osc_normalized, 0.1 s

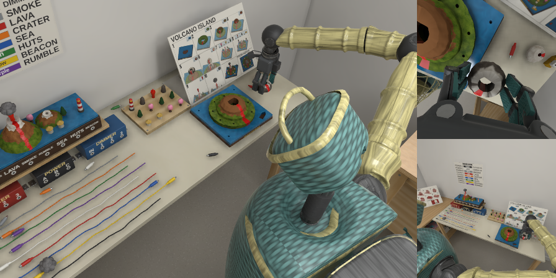R 716 -443 110, 0 -1 -100, 38 -93 1, 72. Base. Camera -184 469 1204, 52 -39 -76, -53 -85 6

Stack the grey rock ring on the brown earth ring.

[-0.006, 0.145, 0.032, -0.006, -0.001, 0.042, -0.18, 0.000, 0.000, 0.000]
